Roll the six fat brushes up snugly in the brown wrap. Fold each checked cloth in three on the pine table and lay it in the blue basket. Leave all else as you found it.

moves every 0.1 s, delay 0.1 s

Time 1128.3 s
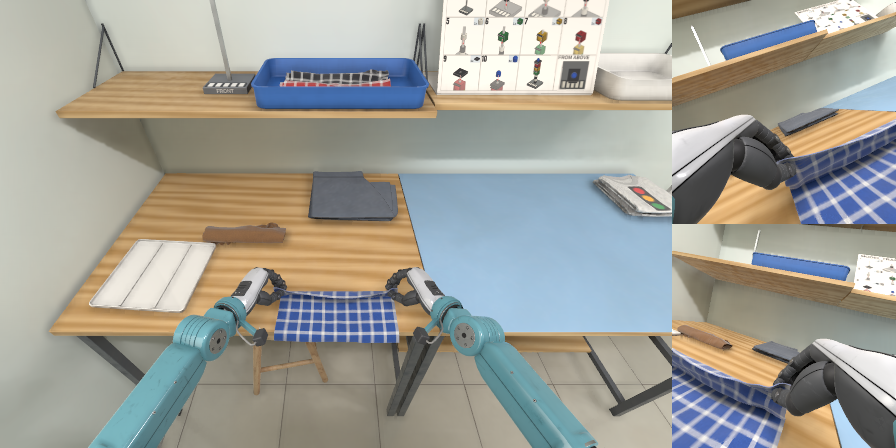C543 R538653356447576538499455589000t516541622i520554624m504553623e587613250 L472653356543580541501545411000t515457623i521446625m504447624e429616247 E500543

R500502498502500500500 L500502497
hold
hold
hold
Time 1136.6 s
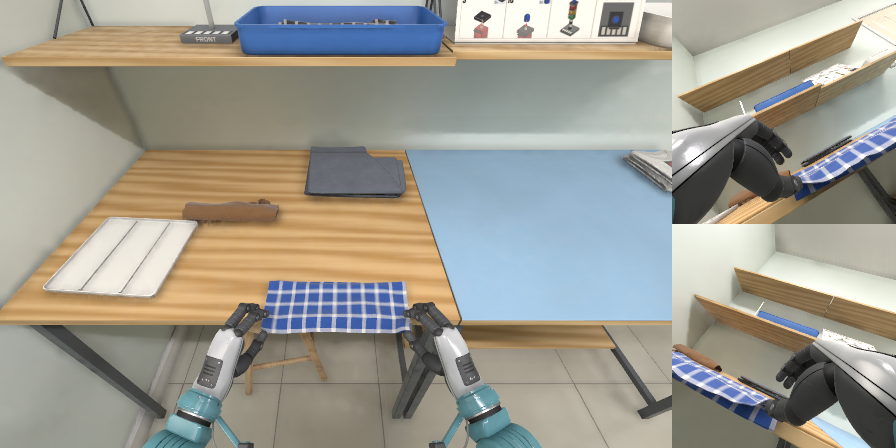C543 R540632322455545577500414551030t515524624i521570625m504569625e595611213 L470633322536548580500586449030t515476624i521430625m504431625e429613206 E500543

R501502490503504498500 L499502490503496502500
R501502490503505498500t500497500i500503500m500503500 L499502490503496502500t500503500i500497500m500497500
R499502491503506497500t500497500i500503500m500503500 L501503491503495502500t500504500i500497500m500497500
R496503492504507496500 L504504492504494503500t500503500
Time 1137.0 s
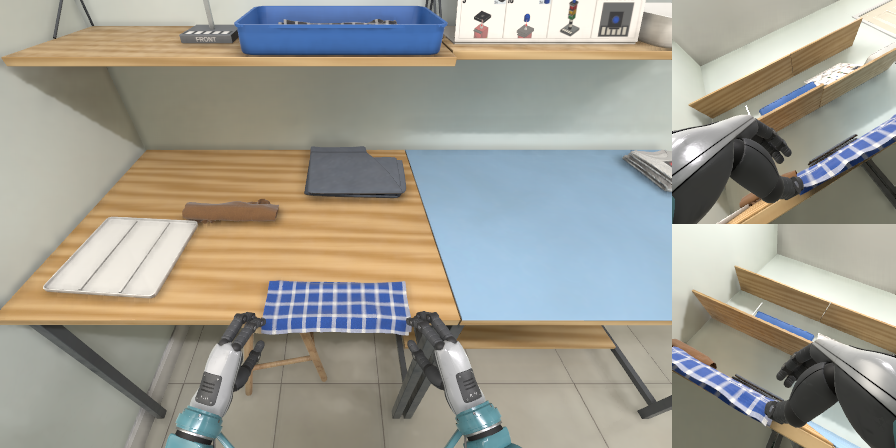C543 R541633318463543582500412547035t515522624i521572625m504572625e590611208 L469633318530545584500588453035t515478624i521428625m504428625e434612201 E500543

R495505492505507496500t500496500i500504500m500504500 L505505493504494503500t500504500i500496500m500496500
R495505493505508496500i500502500m500503500 L505505493504494503500i500497500
R494505493504508497500t500494500i500505500m500505500 L505505493505494503500t500505500i500495500m500495500
R494505493504508497500t500497500i500502500m500502500 L505505493505494503500t500502500i500498500m500498500
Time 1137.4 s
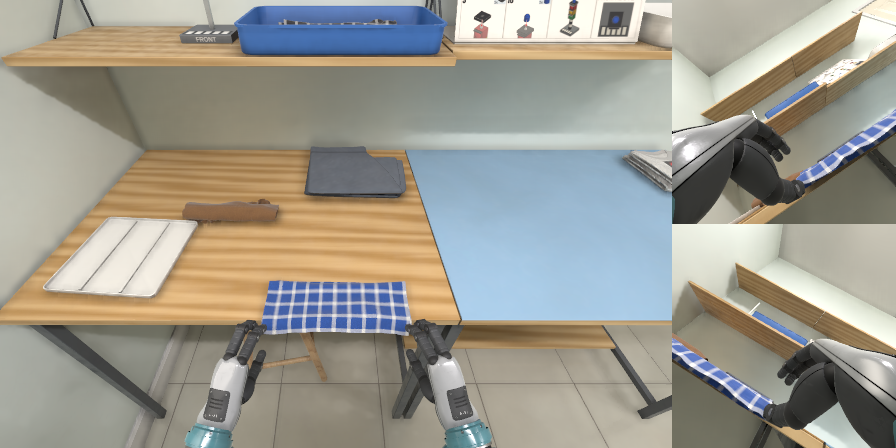C543 R539635315475539588500409541043t515518624i521576625m504576625e581612204 L471635315520541589500591459044t515482624i521424625m504424625e443612199 E500543

R495506495504507497500t500495500i500505500m500504500 L505505495504494502500t500505500i500496500m500496500
R495506498504506497500t500498500i500502500m500502500 L505505498503495502500t500502500i500498500m500498500
R495505499503506498500t500496500i500504500m500504500 L506506499503495502500t500505500i500496500m500496500
R495505499503505498500i500503500m500503500 L505505500503496502500i500497500e507503505
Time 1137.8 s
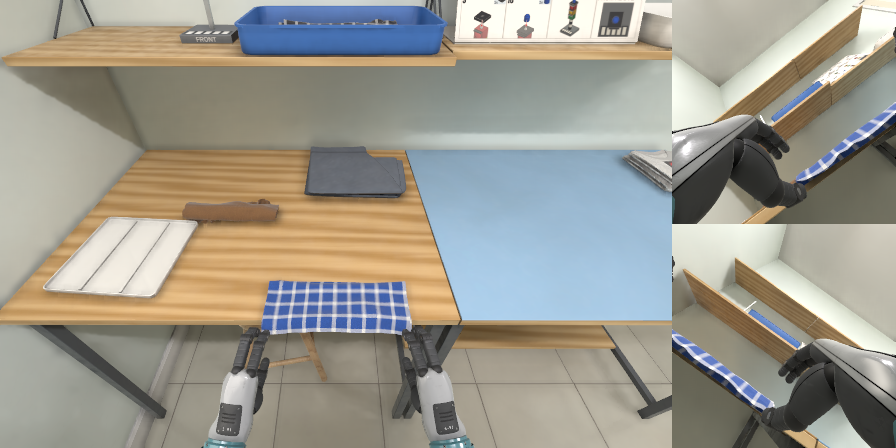C543 R538637314485535593500406535051t515514624i521580625m504580625e574613203 L473637313511536593500593464051t515486624i521420625m504420625e450612199 E500543

R497503499502503499500 L503503500502497501500e492504505
Le479504506
L500500500e475503508
Le473503509
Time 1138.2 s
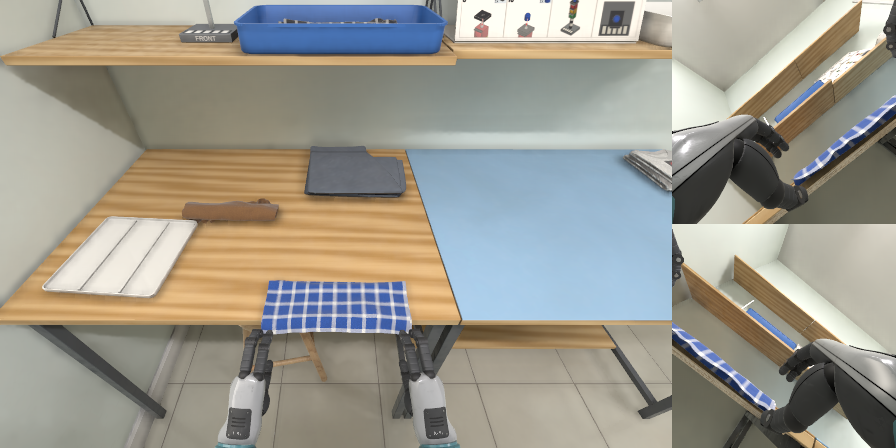C543 R537637313489533594500406533056t515511624i521583625m504582625e572613203 L474638313507534594500594466057t515489624i521418625m504418625e444613202 E500543

Le473503511
Le473502513
Rt501498500i500501500m500502500 Lt500501500i500498500m501498500e475501515
R498503500501503499500i500502500 L502502499501498501500t500502500
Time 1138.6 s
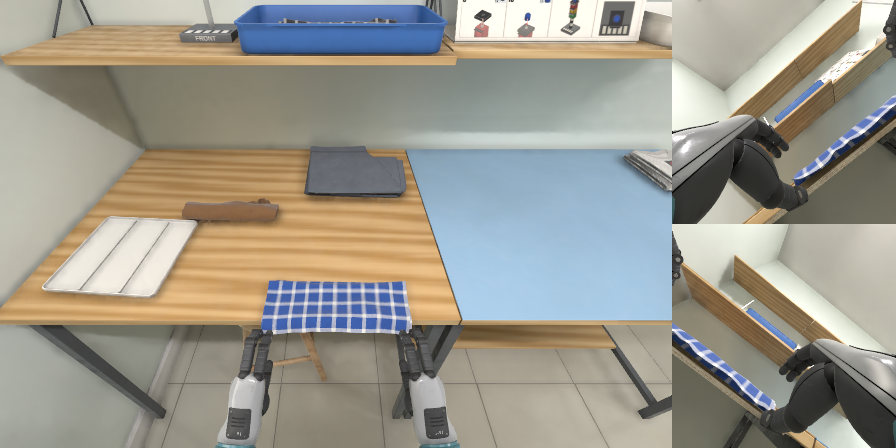C543 R537637313489533594500406533057t515511624i521583625m504583625e572613203 L474638313507534594500594466057t515489624i521417625m504417625e432614207 E500543

R496505500502505498500 L504504499503496501500m500498500
R495505499503506498500t500497500i500503500m500503500 L505505500504495501500t501503500i500498500m500497500
R495504499504506498500m500502500 L505505500503496502500i500498500
R497503500 L504503499502497501500
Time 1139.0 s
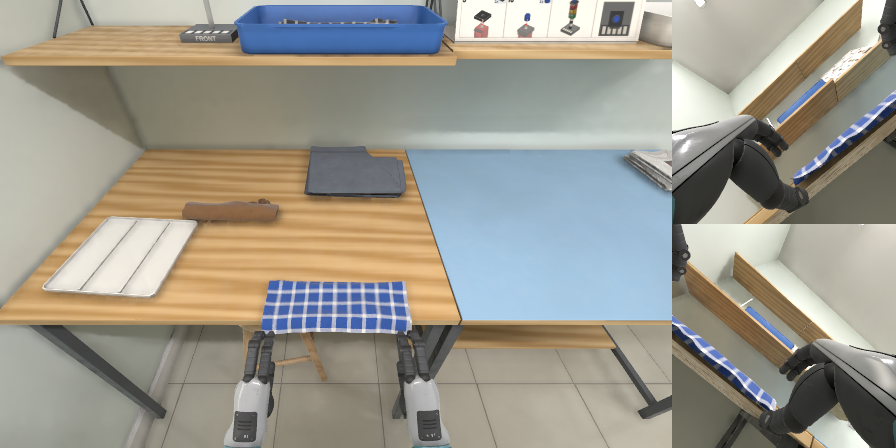C543 R535639313497530595500405530062t515509624i521585625m504585625e566614205 L475639313501530595500595470062t515492624i521415625m504415625e436615209 E500543

hold
hold
hold
R499500500 L499501501
R499500502500501500500 L500501503
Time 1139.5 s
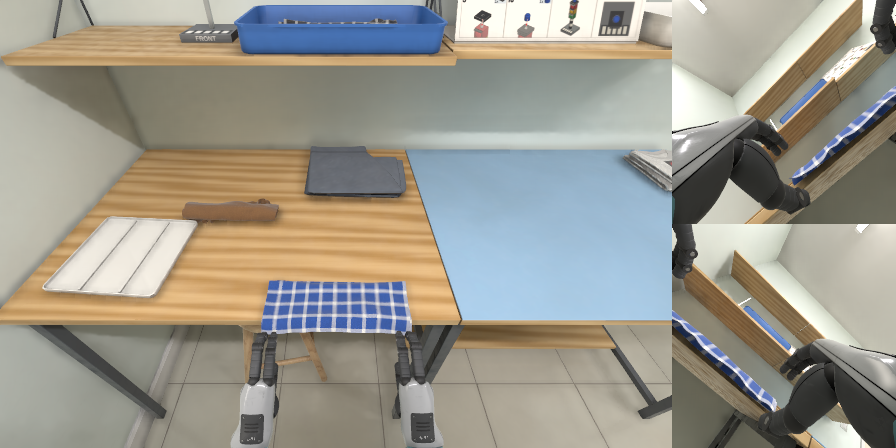C543 R535640313499528596500404528064t515507624i521586625m504586625e565614205 L476640313499529596500596471064t515493624i521414625m504414625e437615209 E500543

R500501504 L500500505
R500501505501500500500 L500500506501500500500
R500500505 L500500506
R500500505501500500500t500499500i500501500m500501500 L500500505501501500500t500501500i500499500m500499500
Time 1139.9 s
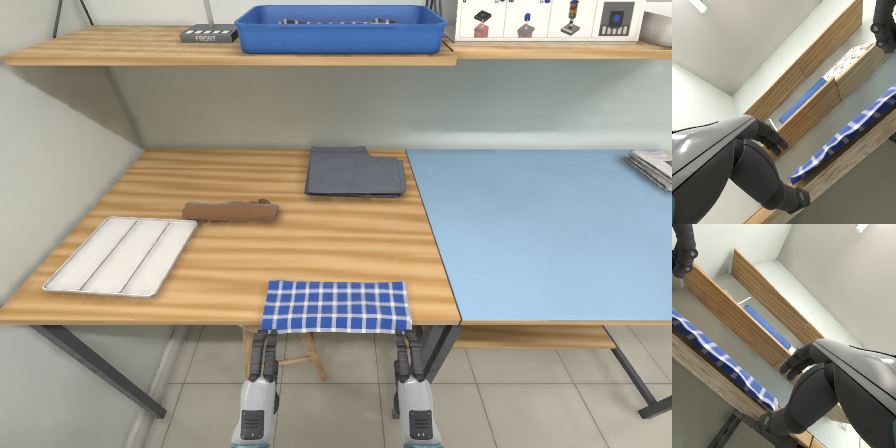C543 R535640315499528596500404528064t515507624i521586625m504586625e564615207 L476640315499528596500596472064t515493624i521414625m504414625e438616211 E500543

R500500506 L500501505
R500500506501500500500m500501500 L500501506501500500500i500499500
R500500506 L500500506
R500501506501500500500t500498500i500501500m500502500 L500500506501500500500t500501500i500498500m500499500
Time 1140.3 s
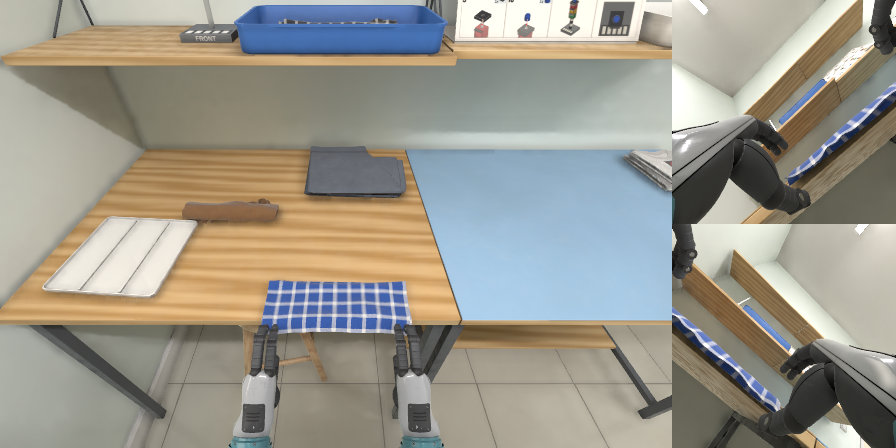C543 R535640317499526597500403526065t515507624i521587625m504587625e564616209 L476640317500527596500596473066t515493624i521413625m504413625e438617214 E500543

R500501506 L500500506501500500500
R500500506501500500500t500499500 L500500506501500500500t500501500i500499500
R500500505 L500500505501500500500
R500500505501500500500 L500501505501500500500
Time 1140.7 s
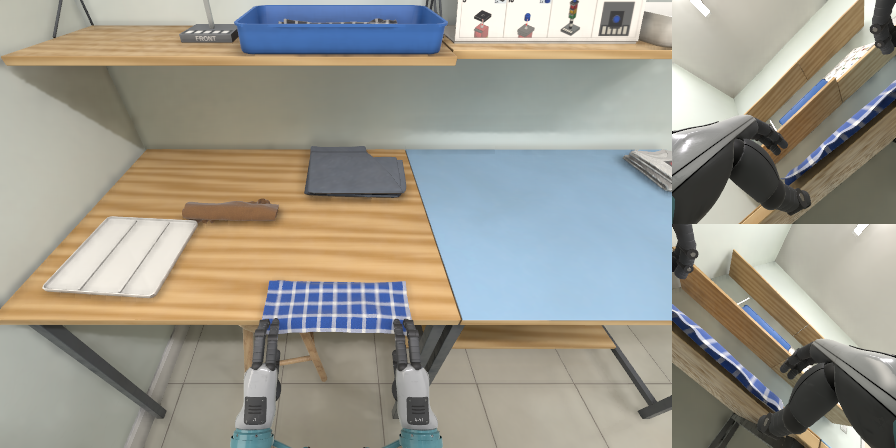C543 R535640320499525597500403525068t515505624i521588625m504588625e564616212 L476640320500525597500597475067t515494624i521412625m504412625e439617216 E500543

R500500506 L500500506501500500500
R500500506501500500500 L500500506501500500500
R500500505 L500500506501500500500e498501508
R500500505501500500500 L500500505
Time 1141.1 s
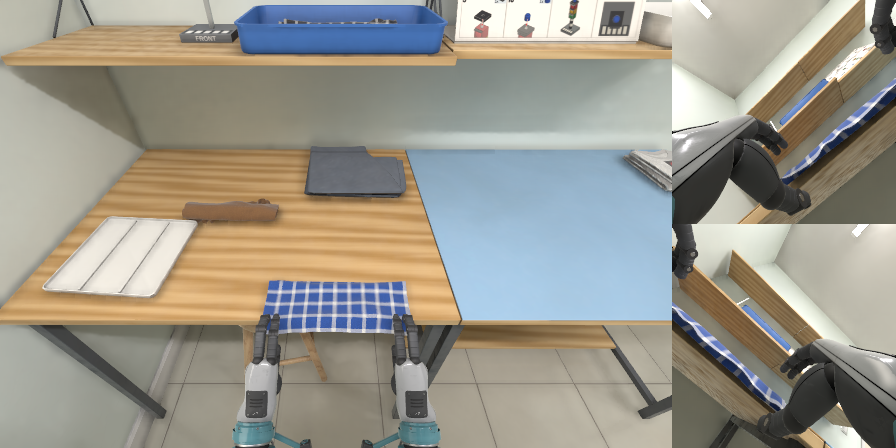C543 R535640322500524597500403524068t515505624i521588625m504589625e563617215 L476640322500524597500597476067t515494624i521412625m504412625e439618219 E500543

R500500506 L500500506
R500500506 L500500506501500500500
R500501505501500500500 L500500506
R500501505 L500500506
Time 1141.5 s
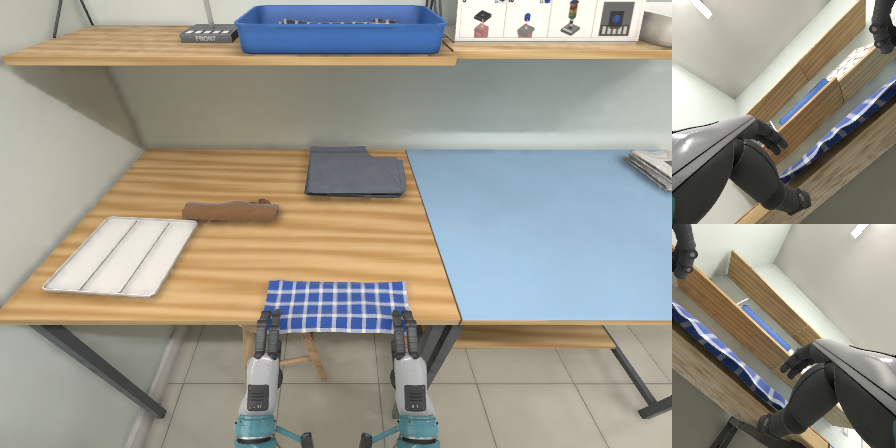C543 R535640325500522597500403522068t515505624i521588625m504589625e563618217 L476640325500522597500597478067t515494624i521412625m504412625e439618222 E500543

R499500506 L500500506
R500499506 L500500505501500500500
R500500505 L500500505
R500500505501500500500t500503500i500498500m500498500 L500500506t500498500i500502500m500502500
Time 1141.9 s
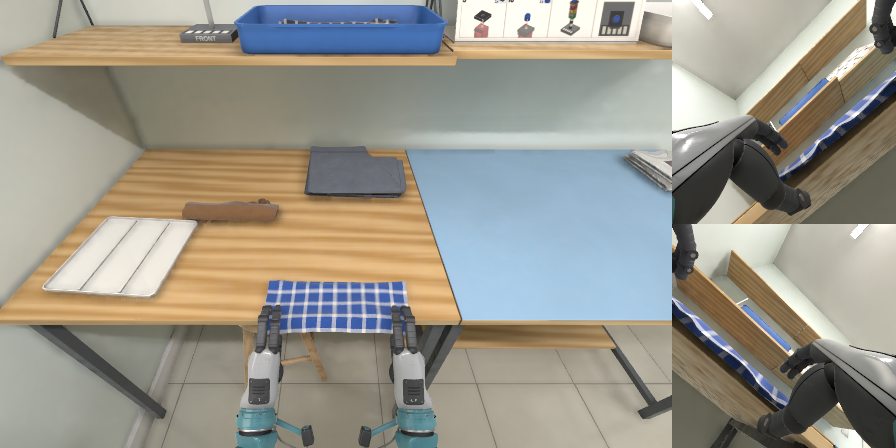C543 R535640327500522598500402522068t515505624i521588625m504589625e563618219 L476640327500521598500598479067t515494624i521412625m504412625e439618224 E500543

Rm500499500 L500499504t500496500m500501500
R500498501t500508500i500495500m500498500 L500498501t500498500
R500497499t500504500m500496500 L500497499m500501500
R500496499i500498500m500498500 L499497499t500495500i500504500m500502500
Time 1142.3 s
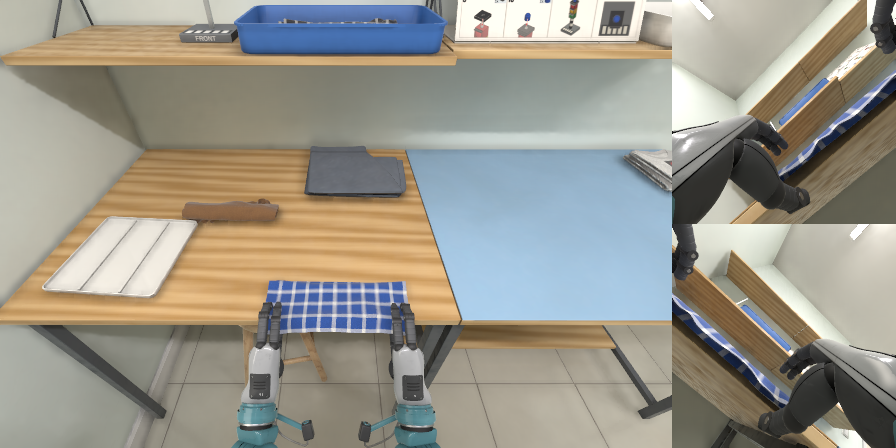C543 R535639328500521598500402521059t515511624i521583625m504586625e563618220 L476639328500522598500598478064t515492624i521413625m504413625e440618225 E500543

R500497500t500506500i500496500m500497500 L499497499t500499500i500501500m500501500
R500497500t500503500m500497500 L500497499t500495500i500505500m500505500
R500497499t500504500i500495500m500495500 L501497500t500496500i500505500
R500497499t500504500i500495500m500494500 L500497500t500496500i500506500m500506500
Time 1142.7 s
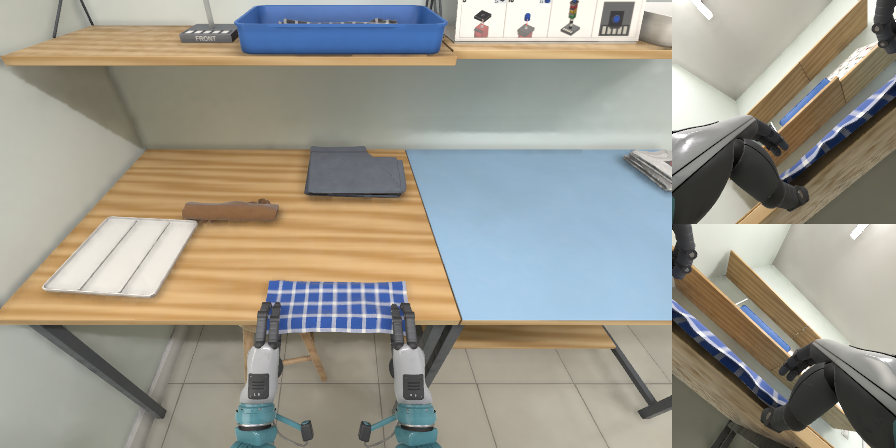C543 R535638328500521598500402521052t515515624i521580625m504583625e563618219 L476638328500522598500598478057t516488624i521417625m504417625e439618224 E500543

R500498499499500500500i500495500m500495500 L500498499499500500500t500496500i500505500m500505500
R500498499t500503500i500495500m500495500e504500498 L500498499t499495500i500505500m500506500
R500497499499500500500t500503500i500495500m500495500 L500497499i500505500
R500497500t500503500i500496500m500495500 L500497499499500500500t500496500i500505500m500505500
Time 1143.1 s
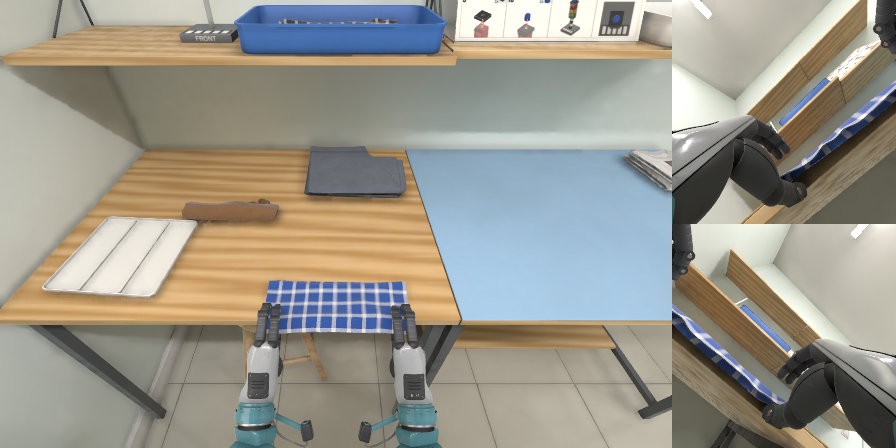C543 R535637327500522597500403522041t515519624i521573625m504575625e564618218 L476637328500522597500597478043t515482624i521425625m504424625e439618222 E500543

R500499500499500500500t500504500i500497500m500495500 Lt500496500i500505500m500505500
Rt499500500i500499500m500499500 Lt500496500
R500500500t500505499i500496499m500498499 Lt500501500i500501500m500499500
Rt500502500i500499500m500499500 Lt500496500i500503500m500501500
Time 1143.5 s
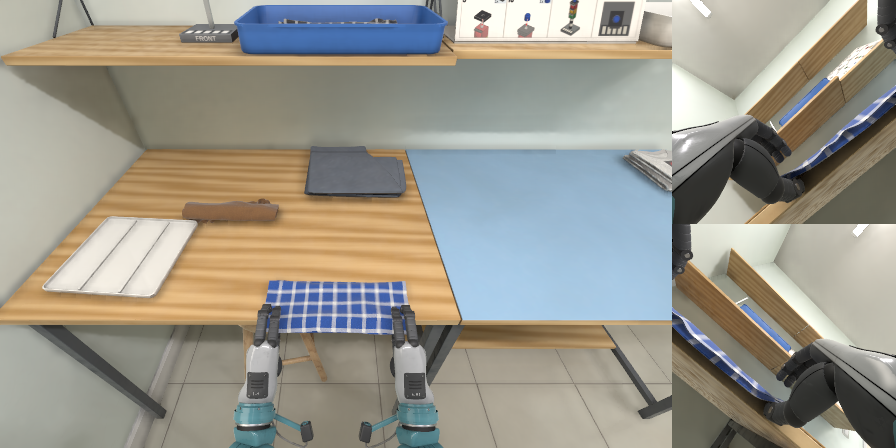C543 R535636327500523597500403523035t515521624i521571625m504572625e564618217 L476636327500523597500597477035t515479624i521429625m504429625e439618222 E500543

Rt500504500i500497500m500498500 Lt500501500i500501500m500499500
Rt500500501i500502501m500499501 Lt500494499i500503499m500502500
Ri500501500m500499500 Lt500498500i500499500
R500500500499500499500 L500500500499500500500t500498500i500501500m500501500
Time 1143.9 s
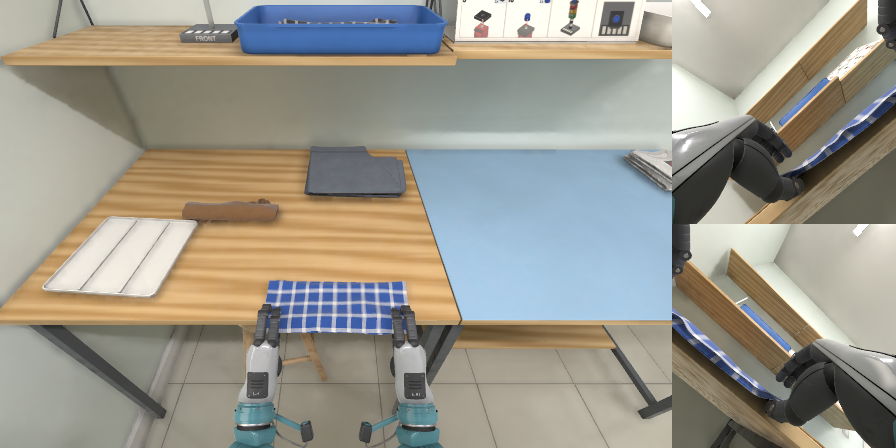C543 R535636327500523597500403523031t515524625i521570626m504570625e564618217 L476636327500523597500597477031t515476624i521432625m504429625e439618222 E500543

R500500500497500499500t500502500i500498500m500498500 L500501500497500500500t500501500i500499500
R500500500496500500500t500505499m500499500 L500501500496500500500t500499500
R500500500496500500500t500502500i500499500m500499500 L500500500496500500500t500495499i500503500m500502500
R501501500496500500500t500501500i500499500m500499500 L500500500496500500500t500497500m500503500
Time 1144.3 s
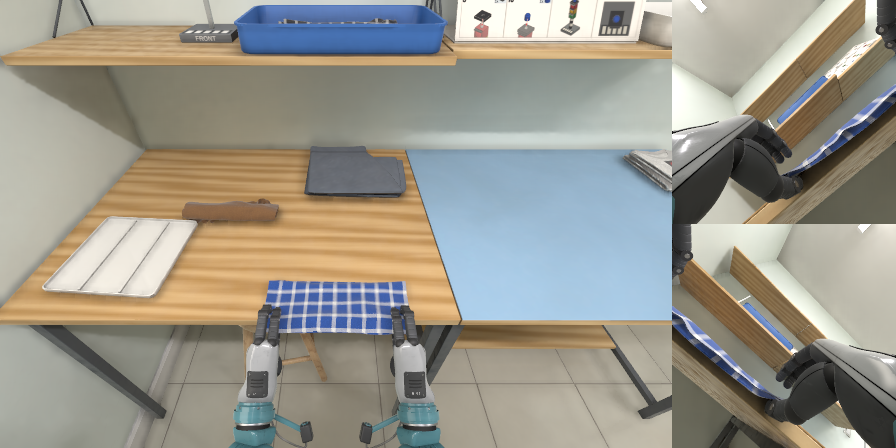C543 R535636327500527596500404527027t515526624i521568625m504569625e563617215 L476637327500527596500596473031t515476624i521431625m504429625e439618220 E500543

R501501500496500500500t500504499i500497499m500498499 L500501500496500500500t500497500m500504500
R500501500496500500500t500501500i500499500m500499500 L500501500496500500500t500498500i500504500m500504500
R500500500496500500500t500505500i500496500m500495500 L500500500496500500500t500497500i500504500m500504500
R500501500495500500500 L501500500495500500500i500504500m500504500
